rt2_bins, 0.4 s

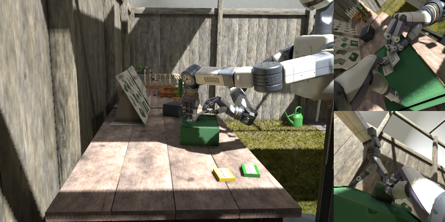R 548 -36 128, 93 18 -31, 33 -11 94, 0, tips 15 42 124, 21 53 126, 4 54 125, -13 49 121, -28 50 109. L 611 14 101, 1 10 -99, 8 99 10, 96, tips 15 13 123, 21 -106 124, 4 -106 125, -13 -107 121, -28 -104 103. Base. Camera 789 1378 428, -4 -98 -21, -100 4 0

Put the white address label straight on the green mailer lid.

0 128 128 128 128 128 128 255 128 128 128 128 128 128 128 128 128 128 128 128 128 128 128 128 128 124 128 128 128 0 128 128 128 128 128 128 128 128 128 128 128 128 128 128 128 128 128 128
